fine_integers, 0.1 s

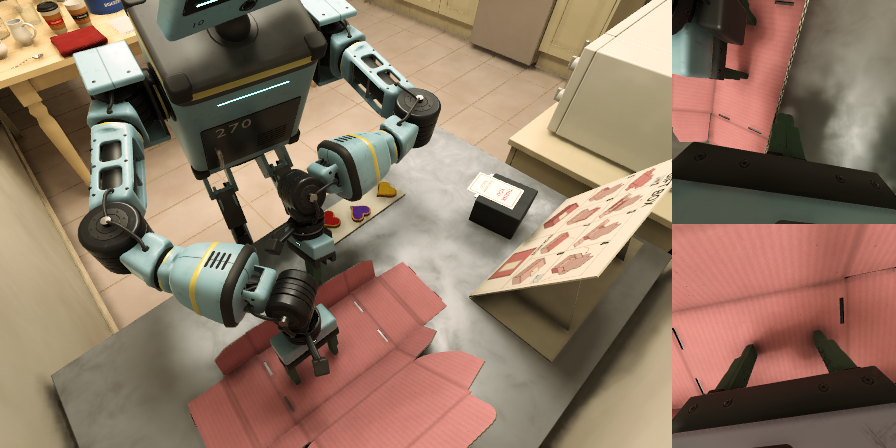R 653 -147 816, 15 2 -99, 12 -99 0, 80. L 529 -69 865, 37 -14 -92, -93 -11 -36, 0. Base. Camera 912 -232 1555, -55 31 -77, 52 85 -3
65275,-14698,81605,-31167,-1856,-2439,7983,52938,-6932,86472,-21646,19858,-5626,0,0,0,0

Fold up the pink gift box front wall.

65088,-14716,80218,-31173,-1923,-2299,8000,50636,-6749,86635,-22392,20533,-4632,441,-2,-6,-1
